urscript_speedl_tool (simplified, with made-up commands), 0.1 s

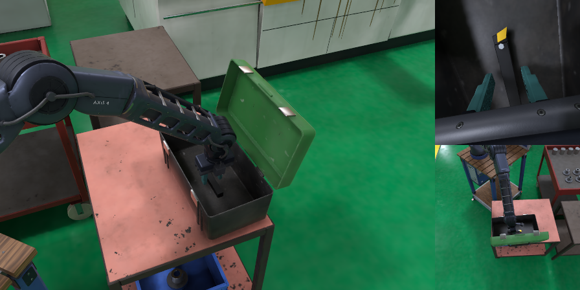R -1 924 824, -8 98 16, 90 0 44, 44. Camera 1579, 1 69 73, 100 -2 0

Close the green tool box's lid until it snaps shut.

speedl(in_tool([0.039, 0.006, -0.212, 0.00, 0.00, 0.00]), a=5)
rq_move(147)
